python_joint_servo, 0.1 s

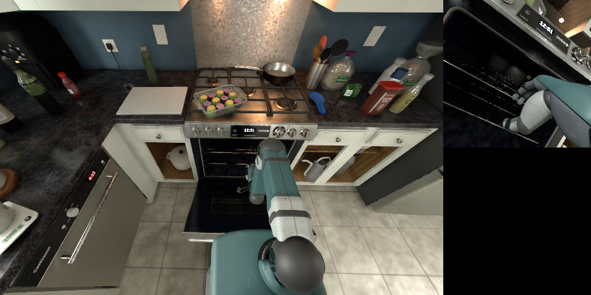R joints 2 86 105 -84 13, 589 4 611, 60 11 -79, 79 -20 57, 44, tips 15 18 124, 24 76 125, 6 76 126. Torso joints 592. Base. Head 0 50. Camera 17 173 1539, 64 0 -77, 0 -100 0
arm.servo_j([0.034, 1.495, 1.831, -1.464, 0.221])
arm.gripper.move(0.044)
arm.move_thumb(0.015, 0.018, 0.124)
arm.move_index(0.024, 0.076, 0.125)
arm.move_middle(0.006, 0.076, 0.126)
torso.move(0.592)
base.move(0.000, 0.000, 0.000)
head.move(0.002, 0.873)

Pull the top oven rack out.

arm.servo_j([0.013, 1.508, 1.763, -1.457, 0.022])
arm.move_thumb(0.015, 0.017, 0.124)
arm.move_index(0.023, 0.076, 0.125)
arm.move_middle(0.007, 0.077, 0.126)
